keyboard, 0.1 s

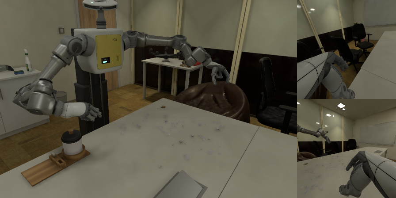R -250 422 819, 37 74 56, 93 -32 -18, 32, tips 13 18 134, 16 84 136, 7 47 80, -11 44 71. L 474 356 1207, 19 90 -40, -96 8 -28, 69, tips 12 -8 134, 26 -93 135, 7 -93 135, -11 -44 71. Base. Camera 1365, 1 37 93, 100 -2 0

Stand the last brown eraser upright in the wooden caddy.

R> d20 w14 k2 q2 l1 L> d1 r1 x1
